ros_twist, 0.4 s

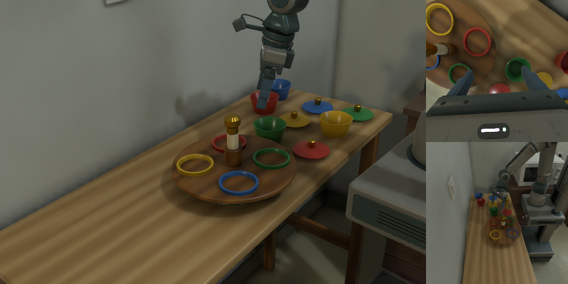R 431 168 154, 19 15 -97, 63 -77 0, 97. Camera -191 932 574, 63 -61 -48, -71 -70 -5

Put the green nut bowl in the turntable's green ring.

twist: {linear: {x: 0.038, y: -0.131, z: -0.134}, angular: {x: 0.19, y: -0.25, z: 0.02}}
gripper: {position: 0.102}
